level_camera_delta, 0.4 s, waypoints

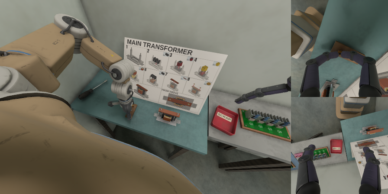R 343 270 138, 0 100 0, -83 0 55, 126, tips 0 -74 146, 0 74 147. L -95 574 286, 0 100 0, -19 0 98, 4, tips 0 11 130, 0 -9 130. Base. Head 34 55. Camera 1497, 0 82 58, 100 0 0

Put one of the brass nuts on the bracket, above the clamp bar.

R500500500500500500500i500500500 L503464500500481500496t500497498i500505498
